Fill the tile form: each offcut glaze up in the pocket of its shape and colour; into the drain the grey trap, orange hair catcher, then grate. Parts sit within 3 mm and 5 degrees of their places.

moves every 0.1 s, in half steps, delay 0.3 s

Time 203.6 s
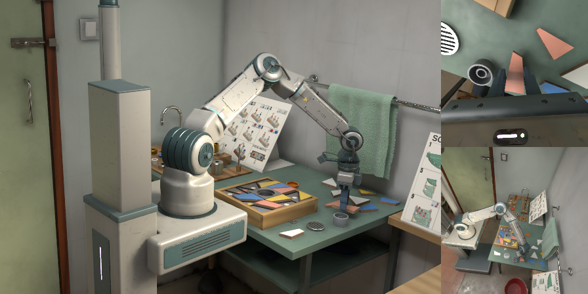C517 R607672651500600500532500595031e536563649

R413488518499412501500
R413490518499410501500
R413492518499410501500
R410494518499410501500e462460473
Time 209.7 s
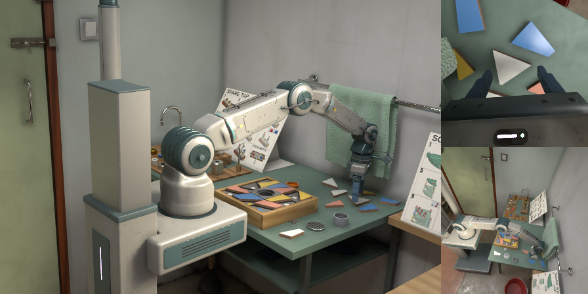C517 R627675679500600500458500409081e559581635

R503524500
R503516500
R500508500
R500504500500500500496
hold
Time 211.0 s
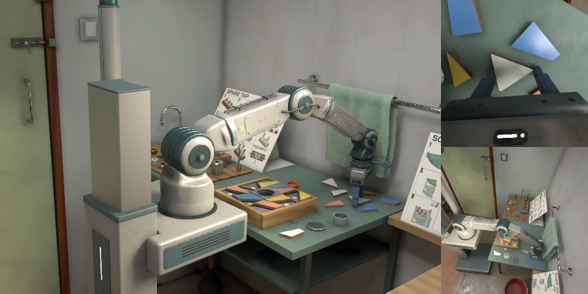C517 R627680679500600500457500410069e560585635

R496474502500504500500
R477470501500522500500
R453474504500544500500
R431470505500566500500
R415466504500582500500
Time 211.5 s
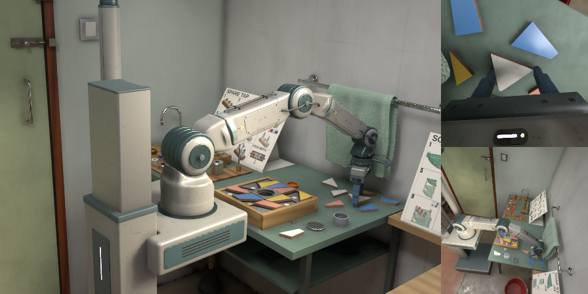C517 R627677679500600500456500410068e560583635

R410464504500588500500
R408466506500588500500e424432531
R411468506499588501500e419442529
R411468506499590501500e420448525
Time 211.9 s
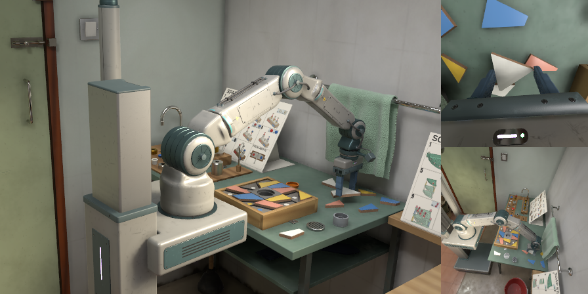C517 R613671679500600500421500438068e550568638

R410470504500590500500e419452521
R408474506500590500500e417456519
R408480506500590500500e420464519
R411488506500590500500e422472518
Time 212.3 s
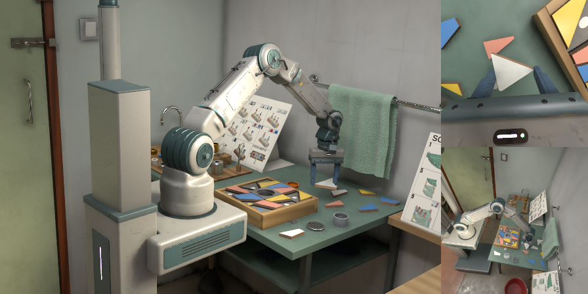C517 R592664680500600500400500508068e529552645

R410496504500590500500e422480518
R408500506500588500500e420484517
R408502506500588500500e421488515
R408502506501590501500e420492514
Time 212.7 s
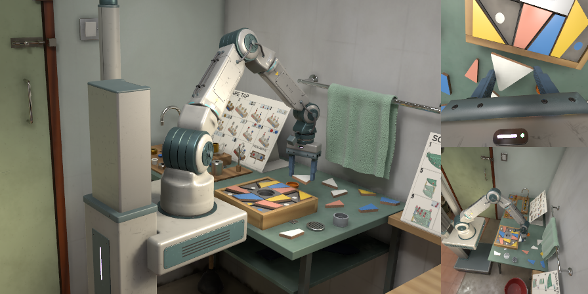C517 R575660681501600500421500561068e516546648

R410504504501590501500
R412506504500588500500
R422506505500578500500
R436508504500564500500
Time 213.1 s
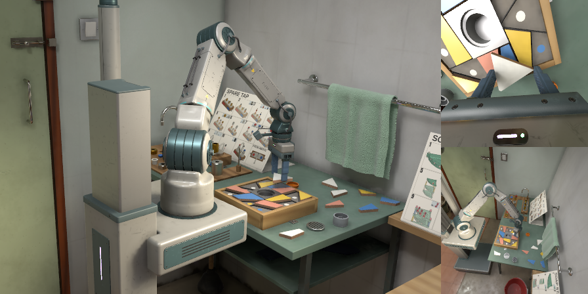C517 R555661682500600500475500597068e499543651

R460514502500542500500
R479518500500522500500
R492512500
R497504500
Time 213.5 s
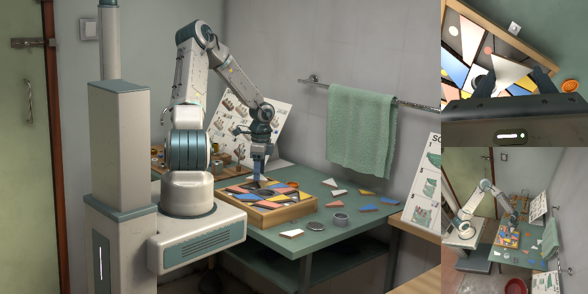C517 R537663683500600500535500594068e482543652

R500500500500500500500
hold
R500500500
R499504501500502500500
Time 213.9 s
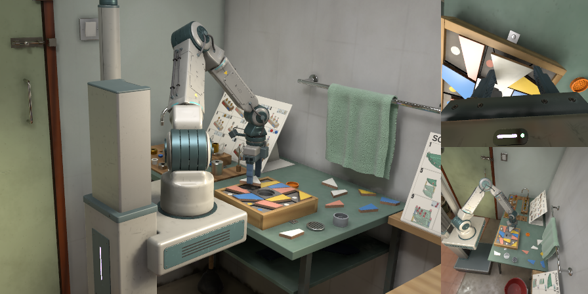C517 R536665683500600500541500591068e482544653

R499510501500504500500
R499514501
R500516500
R500514500
R500510500
